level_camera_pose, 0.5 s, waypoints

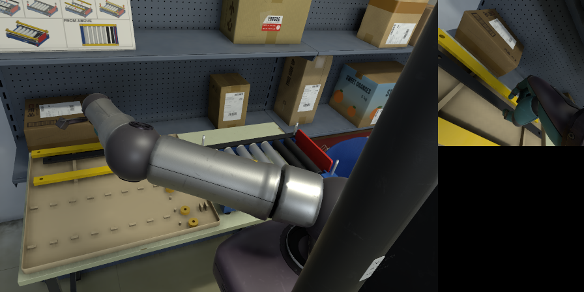R -288 647 830, 16 98 9, -39 -2 92, 14, tips 15 26 124, 15 67 125, 6 44 74, -10 40 66, -21 39 59. Base. Camera 710, 8 59 80, 99 -13 0
R428662457516598509461498592014t500500500i500500500m500500500r500500500l500500500 B500500500

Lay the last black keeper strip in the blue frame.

R425664457515598509462497592014m500500499l500500499
